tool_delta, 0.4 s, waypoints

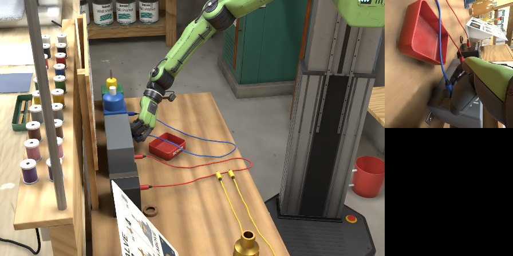R -178 905 1367, -66 75 -11, 24 6 -97, 7, tips 24 32 105, 19 62 107, 6 45 62, -10 43 56. Base. Camera 949, 1 53 85, 100 -2 0

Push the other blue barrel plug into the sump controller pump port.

R502501499505498495501t494499501i499501500m500499510r500498509 B500500500
